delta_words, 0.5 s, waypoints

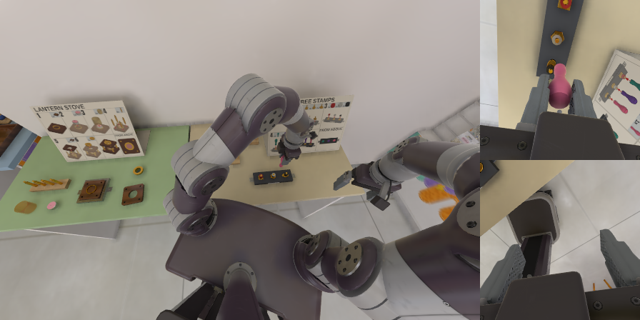R 373 506 177, 1 100 1, 94 0 -33, 94. L 193 608 357, 0 100 0, -14 0 99, 27. Base. Camera 782, 0 87 50, 100 0 0

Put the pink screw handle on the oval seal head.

R right 0 tipaway 0 L right 43 down 48 near 15 ccw 9 close 7 B500500500
